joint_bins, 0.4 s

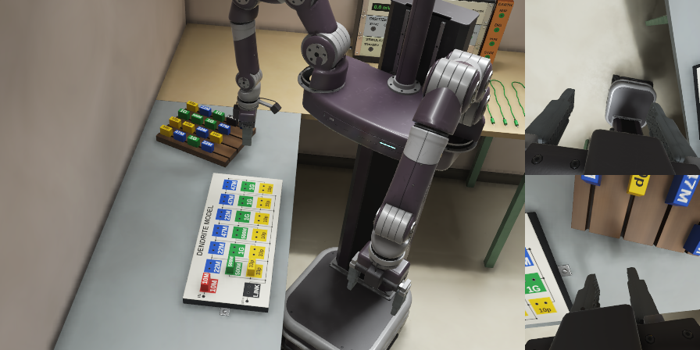R joints 83 29 65 95 -5 -8 -20, 91 -411 92, 1 2 -100, -84 -54 -2, 38. L joints 7 41 16 87 0 37 -7, 502 241 254, 0 0 -100, 0 -100 0, 94. Torso joints 831. Base. Camera 1270 464 1270, -61 -42 -67, -60 80 4

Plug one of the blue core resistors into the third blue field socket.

180 136 126 83 130 167 128 103 128 133 118 135 128 127 128 255 127 128 128 128
